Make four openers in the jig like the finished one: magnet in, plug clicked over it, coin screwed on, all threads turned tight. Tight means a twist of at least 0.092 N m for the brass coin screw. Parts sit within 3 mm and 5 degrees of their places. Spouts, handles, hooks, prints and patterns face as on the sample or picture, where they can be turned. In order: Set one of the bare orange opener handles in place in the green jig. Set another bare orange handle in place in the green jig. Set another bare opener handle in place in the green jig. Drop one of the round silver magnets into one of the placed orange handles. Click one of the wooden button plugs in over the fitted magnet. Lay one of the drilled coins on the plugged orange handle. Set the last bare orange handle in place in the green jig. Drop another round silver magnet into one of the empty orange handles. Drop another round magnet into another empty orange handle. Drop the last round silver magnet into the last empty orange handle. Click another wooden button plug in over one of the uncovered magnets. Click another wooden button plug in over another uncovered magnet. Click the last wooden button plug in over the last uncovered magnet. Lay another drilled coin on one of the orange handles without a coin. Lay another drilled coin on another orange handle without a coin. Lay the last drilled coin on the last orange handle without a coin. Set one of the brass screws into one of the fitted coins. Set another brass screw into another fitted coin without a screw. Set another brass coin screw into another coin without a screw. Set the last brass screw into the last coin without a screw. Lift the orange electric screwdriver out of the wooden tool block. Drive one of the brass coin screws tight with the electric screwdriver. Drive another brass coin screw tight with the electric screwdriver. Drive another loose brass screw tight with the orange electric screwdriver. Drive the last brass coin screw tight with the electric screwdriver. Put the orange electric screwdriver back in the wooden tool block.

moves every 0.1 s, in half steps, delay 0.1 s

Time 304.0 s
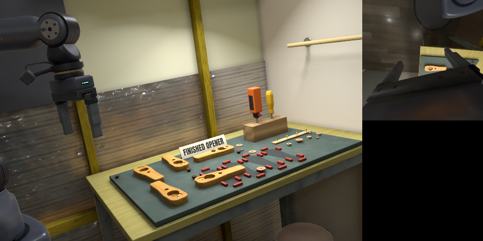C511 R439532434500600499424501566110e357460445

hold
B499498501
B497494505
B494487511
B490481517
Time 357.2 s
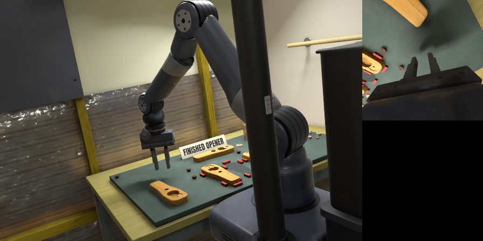C511 R469591527501600500400501504030e514477483

R401498535
R399498535
R399498537
R401498535
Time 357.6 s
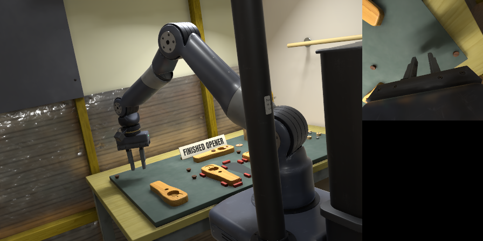C511 R446591536501600500400501504030e501489488

R415498531
R440498523501498502500
R468498512
R488496505
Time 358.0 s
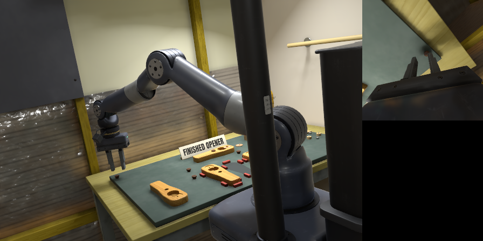C511 R428591543501600500400501504030e490505493

hold
hold
hold
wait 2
R504496499
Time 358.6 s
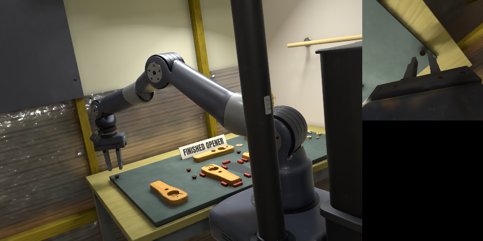C511 R426591544501600501400500504030e489506494

hold
hold
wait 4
R502506499
R501514498
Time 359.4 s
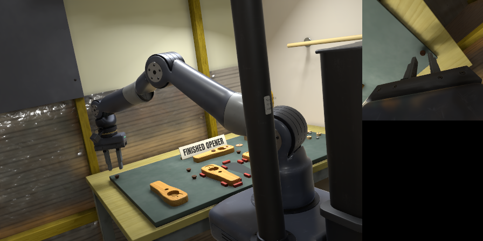C511 R426591544500600501400500504030e489506494

R501522498500502500500
R501526496
R503520497
R502510499
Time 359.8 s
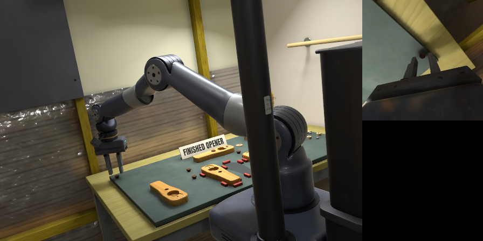C511 R426596543501600501400501504030e488508494

R502504501
hold
R502500499
hold
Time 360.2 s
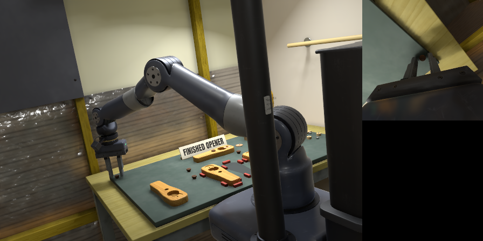C511 R426598543501600501400501504030e488509494

hold
hold
R502498501500500500481
hold
hold
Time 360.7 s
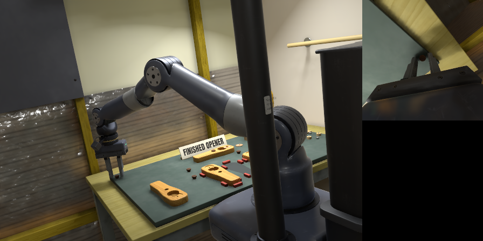C511 R426598543501600501400501504026e488509494

hold
hold
hold
R502498499499500502495
R502498499499500502504
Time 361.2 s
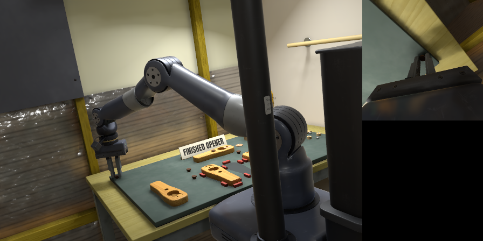C511 R426598543501600501400500504015e488509494

R502498499500500500500
hold
hold
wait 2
R502484499
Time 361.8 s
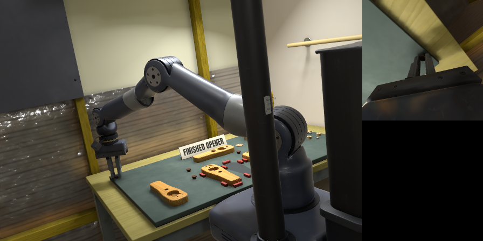C511 R426598543500600501400500504015e488509494

R504468499
R513446497
R527436493
R555450480
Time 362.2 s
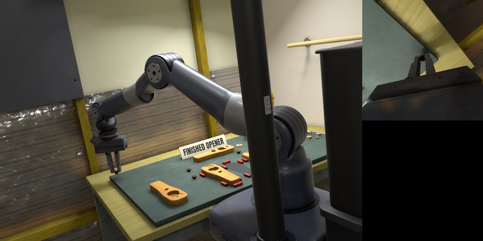C511 R427591543500600501400500504015e490505493

R581474470
R596488466
R603496464
R607498463
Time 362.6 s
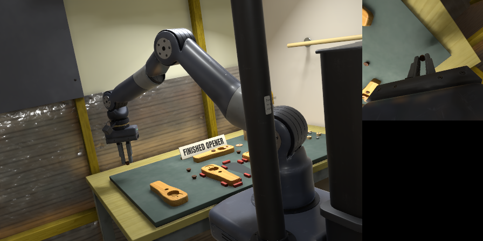C511 R442584537500600501400500504015e500489488

R607498463
R607498463
R606500462
R603500464
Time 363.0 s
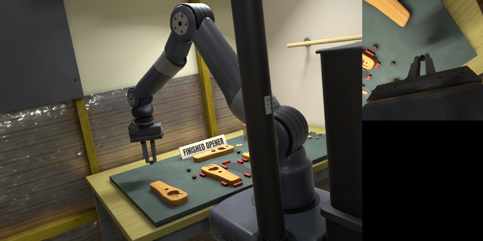C511 R465585528500600501400500504015e514476481

R603498464
R605498464
R605498464
R605498464
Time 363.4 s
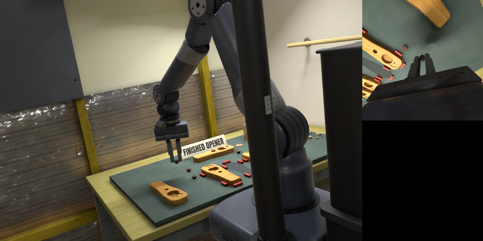C511 R488585520500600501400500504015e528468474

R605500464
R599500465
R587500470
R564498478
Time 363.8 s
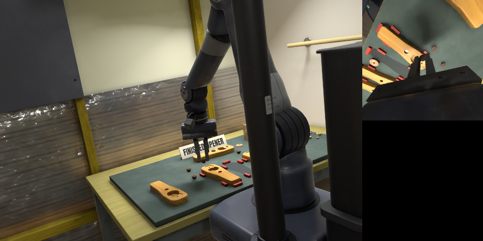C511 R510585511500600500400500504015e540463465

R534498489
R516500496
hold
hold
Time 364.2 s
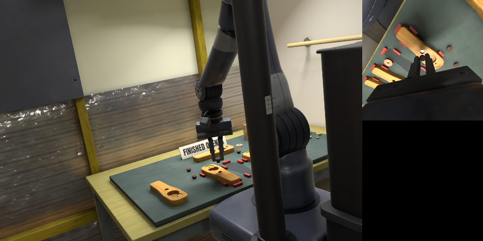C511 R519585508500600500400500504015e544461460

hold
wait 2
R498500499
hold
hold
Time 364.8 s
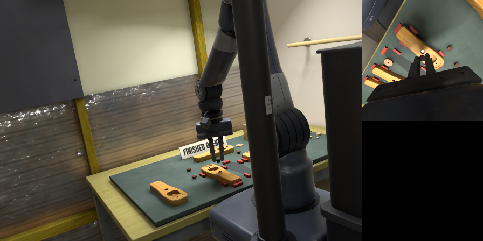C511 R519585508500600500400500504015e544461461

hold
R502500501
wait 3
R500506500
R500516500
R502528501
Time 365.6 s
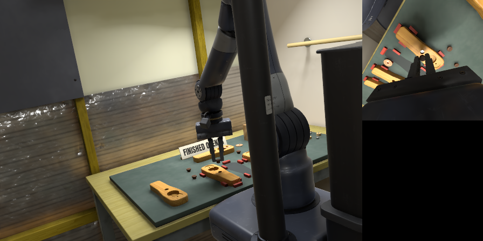C511 R519585508500600500400500504015e544461461

R502536501
R502530501
R502520501500500500490
R502512501
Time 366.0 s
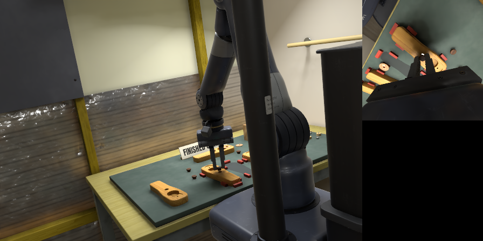C511 R519592508500600500400500504015e540463467

R501508498
R500512500
R500516500
R500514500
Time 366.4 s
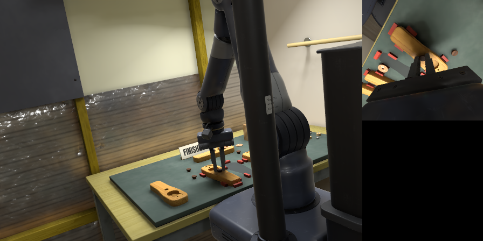C511 R519594508500600500400500504015e540464469

R500512500
hold
R500508500
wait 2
R500504500
R500502500500500500510
R500500500
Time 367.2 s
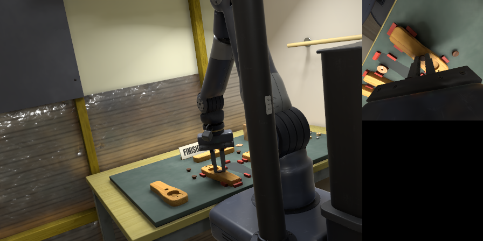C511 R519595508500600500400500504015e539464470

hold
hold
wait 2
R504488501500494500500
R510478501500484500500
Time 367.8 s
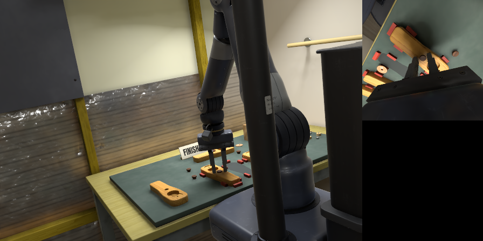C511 R519595508500600500400500504025e539464470

R520480501500466500500
R529490500500450500519
R535496501500440500500
R537498500500434500500
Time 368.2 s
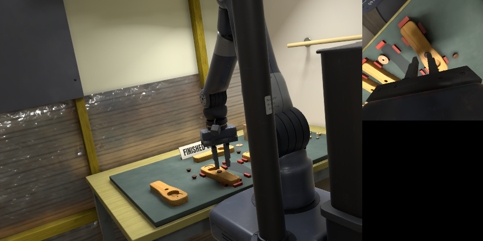C511 R523591508500600500402500480028e543462466

R537500500500434500500
R539500502500432500500
R539500502500432500500
R537500500500432500500
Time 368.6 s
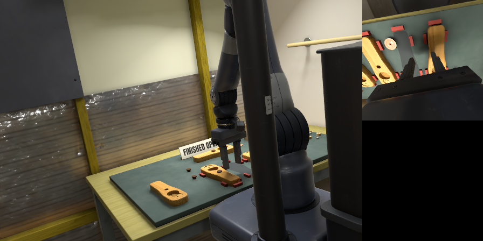C511 R531591508500600500424500435044e546462465

R537500500501432498500
R537500502501434498500
R539500502500434500500
R539500502500432500500
